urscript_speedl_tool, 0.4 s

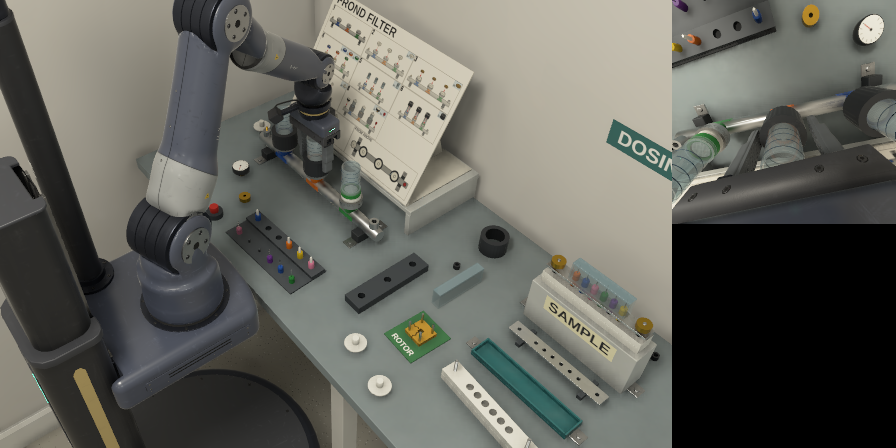R -49 993 1202, 0 100 -1, -66 1 75, 66. Base. Camera 1892, 0 70 71, 100 1 0

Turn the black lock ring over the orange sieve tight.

speedl(in_tool([0.001, 0.000, 0.000, -0.01, -0.01, 0.13]), a=5)
rq_move(140)
set_base([0.000, 0.000, 0.000])
